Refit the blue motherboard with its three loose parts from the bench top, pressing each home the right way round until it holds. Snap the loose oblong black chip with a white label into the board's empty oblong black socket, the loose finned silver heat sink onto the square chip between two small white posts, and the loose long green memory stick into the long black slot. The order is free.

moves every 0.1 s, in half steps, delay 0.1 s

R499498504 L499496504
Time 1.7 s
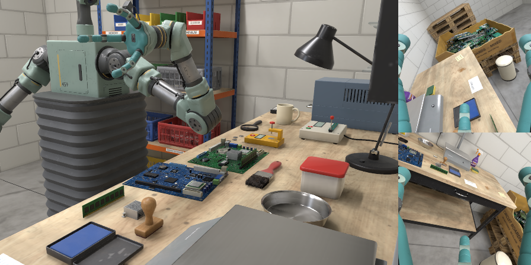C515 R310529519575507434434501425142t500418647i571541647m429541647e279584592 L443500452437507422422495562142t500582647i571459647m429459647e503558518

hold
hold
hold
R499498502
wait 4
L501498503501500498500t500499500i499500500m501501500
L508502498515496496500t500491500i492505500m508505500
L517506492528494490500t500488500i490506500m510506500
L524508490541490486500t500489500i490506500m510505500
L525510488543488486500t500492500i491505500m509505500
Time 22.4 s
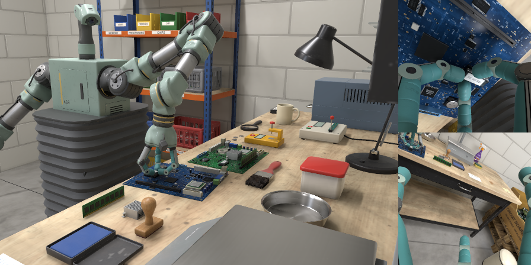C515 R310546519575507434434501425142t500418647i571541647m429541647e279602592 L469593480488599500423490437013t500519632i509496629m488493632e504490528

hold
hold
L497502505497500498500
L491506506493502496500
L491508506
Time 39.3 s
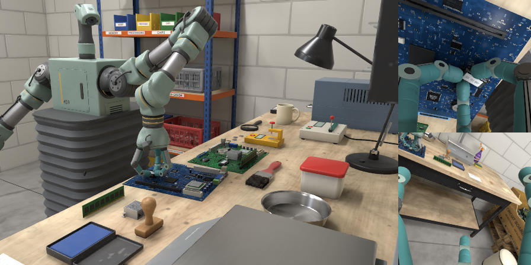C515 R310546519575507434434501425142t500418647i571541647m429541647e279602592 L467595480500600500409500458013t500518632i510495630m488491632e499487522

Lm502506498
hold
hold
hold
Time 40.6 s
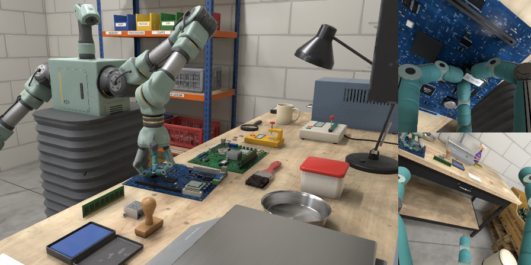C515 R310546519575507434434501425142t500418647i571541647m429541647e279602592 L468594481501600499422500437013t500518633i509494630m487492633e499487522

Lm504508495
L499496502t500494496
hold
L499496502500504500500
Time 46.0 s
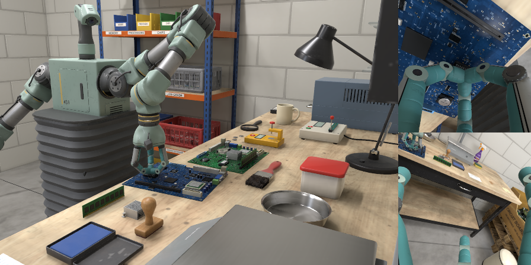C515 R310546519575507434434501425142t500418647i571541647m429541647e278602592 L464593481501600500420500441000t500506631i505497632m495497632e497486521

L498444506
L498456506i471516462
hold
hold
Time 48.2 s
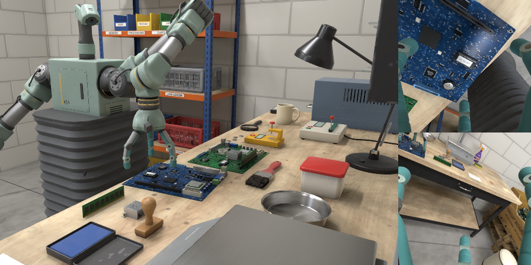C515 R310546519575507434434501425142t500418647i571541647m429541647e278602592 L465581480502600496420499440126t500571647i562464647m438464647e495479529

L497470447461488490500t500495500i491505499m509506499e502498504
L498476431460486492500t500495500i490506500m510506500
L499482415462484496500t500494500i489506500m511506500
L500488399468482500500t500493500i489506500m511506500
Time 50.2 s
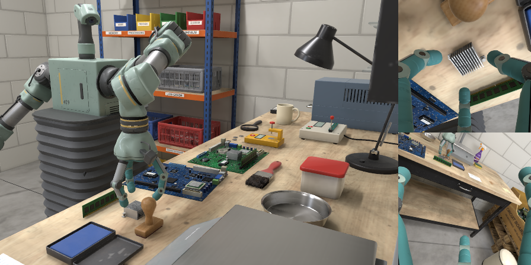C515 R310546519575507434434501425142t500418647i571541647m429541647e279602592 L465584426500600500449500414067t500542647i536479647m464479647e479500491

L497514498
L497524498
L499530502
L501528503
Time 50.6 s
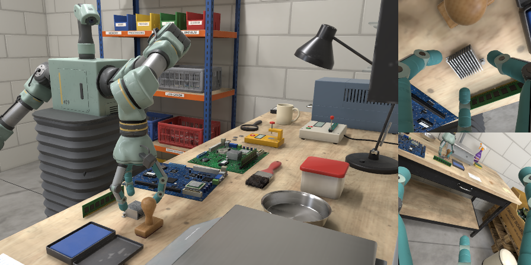C515 R310546519575507434434501425142t500418647i571541647m429541647e279602592 L464586425501600500449500414067t500542647i536479647m464479647e479501490

L499520504
L498510503
hold
hold
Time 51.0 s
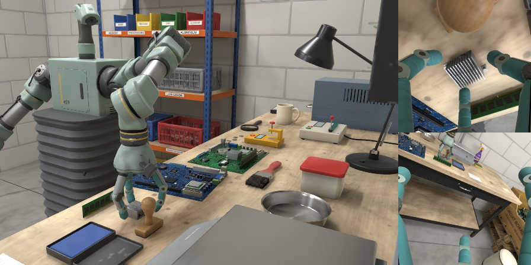C515 R310546519575507434434501425142t500418647i571541647m429541647e279602592 L464591425501600500449500414067t500542647i536479647m464479647e479503489

hold
Lt500495500i496502500m504502500
Li495502500m505503500
Lt500495500i495502500
Lt500494500i495503500m505503500
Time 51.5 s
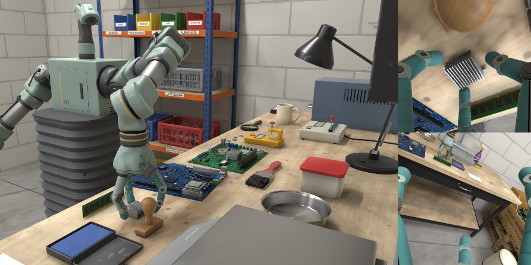C515 R310546519575507434434501425142t500418647i571541647m429541647e279602592 L464591425501600500449500414061t500538647i534481647m466481647e479504489

Lt500494500i495503500m505503500
Lt500494500i495503500m505503500
Lt500494500i495503500m505503500
Lt500494500i495503500m505503500
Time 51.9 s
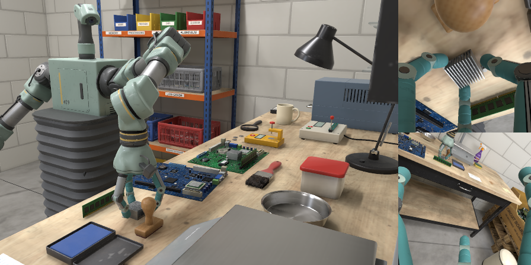C515 R310546519575507434434501425142t500418647i571541647m429541647e279602592 L464591425501600500449500414048t500531647i528484647m472484647e479504489

Lt500494500i499500500m501500500
Lt500498499i496502499m504502499
Lt500494497i490505496m510505496
Lt500491496i485509494m515509494
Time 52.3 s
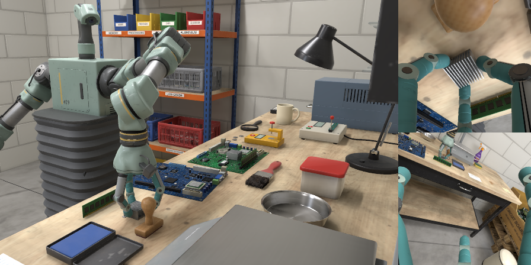C515 R310546519575507434434501425142t500418647i571541647m429541647e279602592 L464591425501600500449500414043t500526647i527484647m473485647e479503489

Lt500490496i484509493m516509493
Lm516508494
Li485507494
Lm516507494
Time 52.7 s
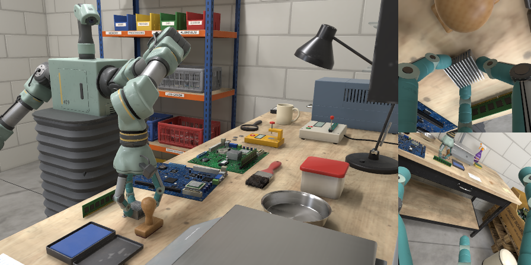C515 R310546519575507434434501425142t500418647i571541647m429541647e279602592 L464591425501600500449500414039t500526646i525486646m474486646e479504489

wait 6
L500470507497502501500i484506494m516506494
L501448510494504498500
L503438517483514496500
L505446525477522492500
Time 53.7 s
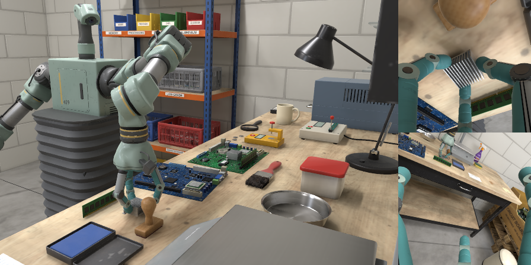C515 R310546519575507434434501425142t500418647i571541647m429541647e279602592 L464588426500600498448499415039t500525646i525486646m475486646e480501491

L507458533472530488500
L509464537468532486500
L510470543470534484500
L511472548473534482500
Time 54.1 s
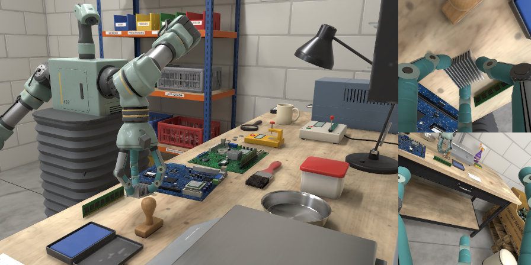C515 R310546519575507434434501425142t500418647i571541647m429541647e279602592 L466580430505598482435490424039t500525646i525486646m475486646e487494501

L512476554479536481500
L514478558485538480500
L518482560492540480500i484505494
L518484563497542479500
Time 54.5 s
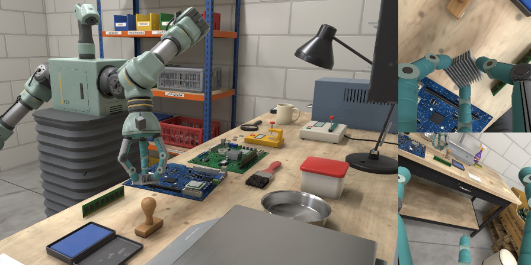C515 R310546519575507434434501425142t500418647i571541647m429541647e279602592 L468577436509594468422487439039t500525646i525486646m475486646e493488512

L520488564504542479500
L519490566507542478500
L519492566511542481500
L519496566511542481500
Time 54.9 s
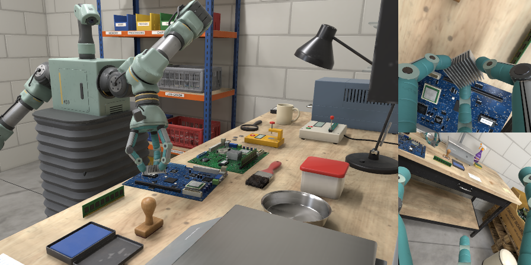C515 R310546519575507434434501425142t500418647i571541647m429541647e279602592 L472574448512593464407499464039t500525646i525486646m474486646e494482521

L520498564512542482500
L520500564513540485500
L519502561518540488500
L519506558523538491500t500492497m517505494
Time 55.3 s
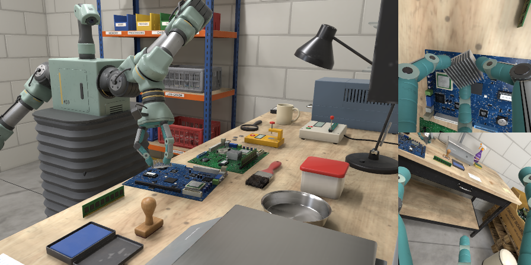C515 R310546519575507434434501425142t500418647i571541647m429541647e279602592 L475574459514593467401511489039t500525646i525486646m474486646e495478529

L518510553527538496500
L517514547529536500500
L515520542531536504500
L512526537532536507500
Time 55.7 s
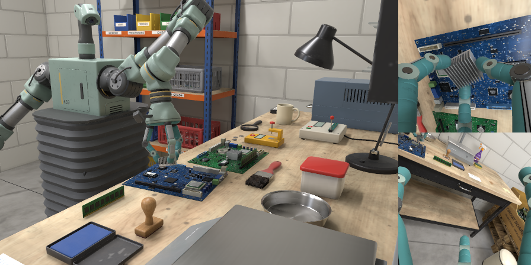C515 R310546519575507434434501425142t500418647i571541647m429541647e279602592 L478576468511597478402514513039t500525646i525485646m475486647e496477533

L509534526531534511500
L506536516530532513500
L503528509521522509500
hold
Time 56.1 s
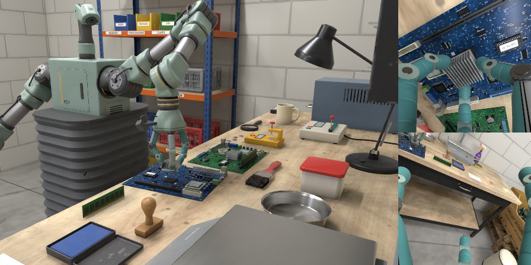C515 R310546519575507434434501425142t500418647i571541647m429541647e279602592 L480582473502600495406504534039t500525646i525485646m475485647e500483530

hold
hold
L498508503
L495522504499500497500
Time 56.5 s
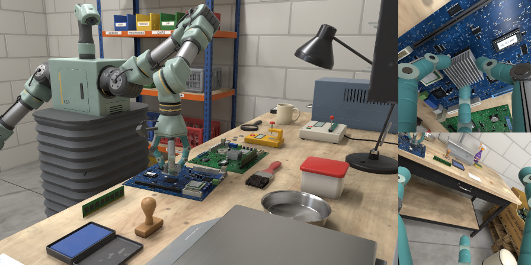C515 R310546519575507434434501425142t500418647i571541647m429541647e279602592 L480584474500600500408501539039t500525646i525485646m475485647e500485529

L496526502
L496520502t500493498i483505494
L499512502
L499508504
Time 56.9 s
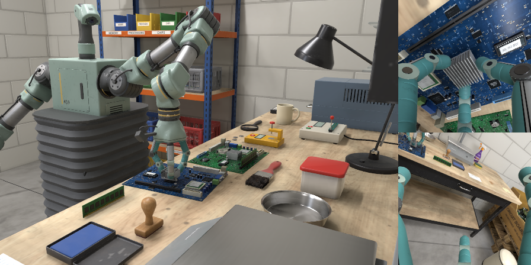C515 R310546519575507434434501425142t500418647i571541647m429541647e279602592 L480588474502600500408502539039t500525646i525485646m475485647e500487526

hold
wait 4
L499500502
hold
hold
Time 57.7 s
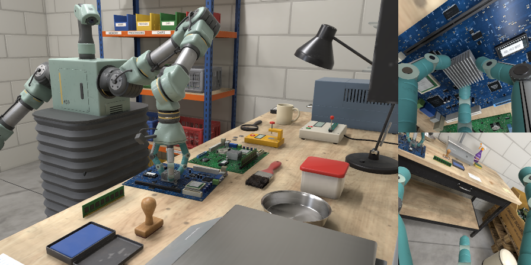C515 R310546519575507434434501425142t500418647i571541647m429541647e279602592 L479590474502600499408502539039t500525646i525485646m475485647e501487526

Lt500495499i487504496m513504496
Lt500498500i496501499m505501499
Lt500501500i501500500m499500500
L501500503t500502500i502499500m498499500
Lt500504500i502498500m498499500
Lt500504500i503498500m497498500
Lt500507500i504497500m496497500
Li502499500m498499500
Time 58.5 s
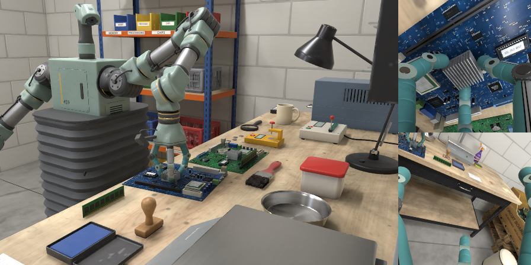C515 R310546519575507434434501425142t500418647i571541647m429541647e279602592 L480590474502600500408502539047t500529646i528483647m471484647e501488525

Lt500504500
hold
Lt500501500
L501494503
L501492503
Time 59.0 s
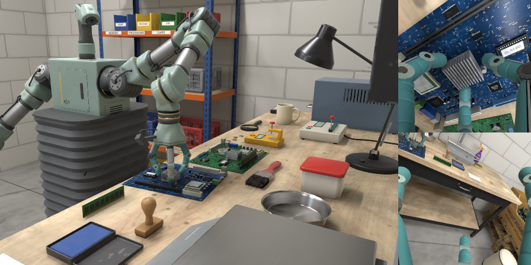C515 R310546519575507434434501425142t500418647i571541647m429541647e279602592 L479590474502600500408502539054t500535646i530482647m469483647e501487525

L499482502
L498474503
L499468502499500502500
L500468500501500503500
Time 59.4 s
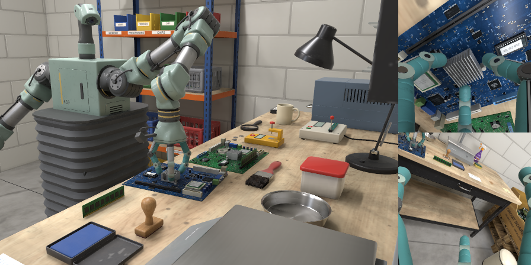C515 R310546519575507434434501425142t500418647i571541647m429541647e279602592 L480588474502600500408502539054t500535646i530482647m469483647e500486526

L500476500
hold
hold
hold
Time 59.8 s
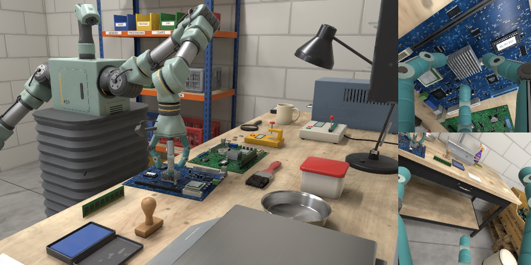C515 R310546519575507434434501425142t500418647i571541647m429541647e279602592 L479584474500600500408500539054t500535646i530482647m469483647e500485528

Lt500496500i496503500m505502500
Lt500488500i490506500m511506500
Lt500488500i490506500m511506500
Lt500488500i489506500m512507500
Lt500497500i497502499m503502499
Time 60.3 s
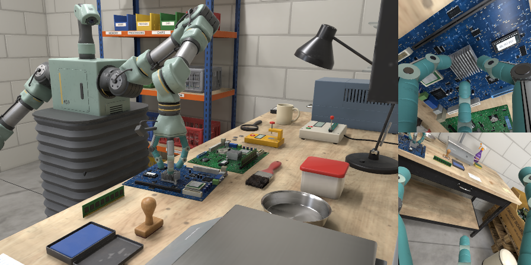C515 R310546519575507434434501425142t500418647i571541647m429541647e279602592 L479584473500600500408500539036t500525647i523487647m477487647e500485528

Lt500489495i485509493m515509492
Lt500497500i497502500m504502500
Lt500498501i499501501
Lt500501502i502499502m497498502
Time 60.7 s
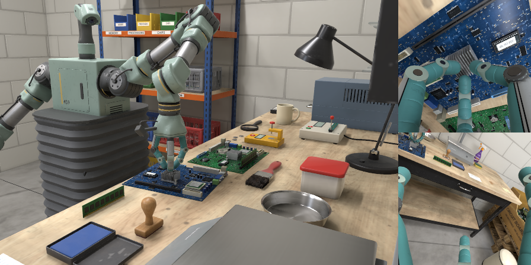C515 R310546519575507434434501425142t500418647i571541647m429541647e279602592 L479584473500600500408500539011t500515644i512493644m489494644e500485528

Lt500484492i480511488m520511487
Lt500499500i499500501m500500501
L499498502t500491496i489506494m512507494
Lt500506503i507496504m493496504
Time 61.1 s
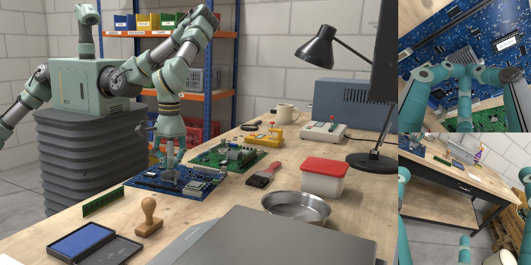C515 R310546519575507434434501425142t500418647i571541647m429541647e279602592 L479584473500600500408500539000t500509643i507496643m494497642e500485528

L501500503t500505503
L501500503
L501500503
L499500502
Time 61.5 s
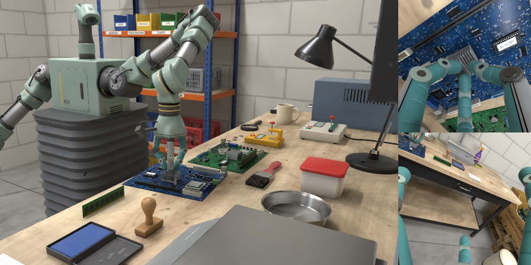C515 R310546519575507434434501425142t500418647i571541647m429541647e279602592 L479585473500600500408500539012t500515646i512493646m488494646e500485528

L501500503
L501502503
L501506503
L498508503
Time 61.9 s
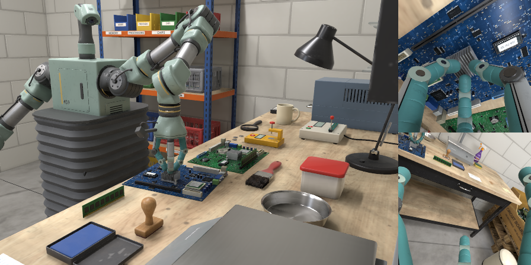C515 R310546519575507434434501425142t500418647i571541647m429541647e279602592 L480585473500600500408500539014t500515647i513493646m487493646e500486527

L498514503
L501520503t500501500
L501528503m499499500
L501534503t500502501
